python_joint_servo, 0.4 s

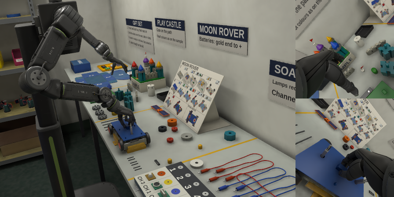R joints -50 31 1 121 3 -35 30, 236 -303 878, -1 -1 -100, 100 -3 -1, 10, tips 13 29 104, 20 50 105, 5 51 104, -9 35 47, -18 35 42. L joints 78 79 -126 111 13 -24 77, 410 357 962, 0 0 -100, -98 18 0, 81, tips 13 10 103, 18 -89 104, 3 -90 105, -11 -90 102, -24 -88 86. Torso joints 920. Base. Camera -78 -1470 1451, 33 88 -35, 92 -38 -9
right.servo_j([-0.877, 0.540, 0.025, 2.108, 0.047, -0.603, 0.517])
right.gripper.move(0.010)
right.move_thumb(0.013, 0.029, 0.104)
right.move_index(0.020, 0.050, 0.105)
right.move_middle(0.005, 0.051, 0.104)
right.move_ring(-0.009, 0.035, 0.047)
right.move_little(-0.018, 0.035, 0.042)
left.servo_j([1.355, 1.375, -2.196, 1.936, 0.226, -0.412, 1.346])
left.gripper.move(0.081)
left.move_thumb(0.013, 0.010, 0.103)
left.move_index(0.018, -0.089, 0.104)
left.move_middle(0.003, -0.090, 0.105)
left.move_ring(-0.011, -0.090, 0.102)
left.move_little(-0.024, -0.088, 0.086)
torso.move(0.920)
base.move(0.000, 0.000, 0.000)

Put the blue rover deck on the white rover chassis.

right.servo_j([-0.842, 0.518, 0.000, 2.039, 0.029, -0.566, 0.509])
right.gripper.move(0.000)
right.move_thumb(0.014, 0.040, 0.101)
right.move_index(0.019, 0.044, 0.103)
right.move_middle(0.005, 0.047, 0.103)
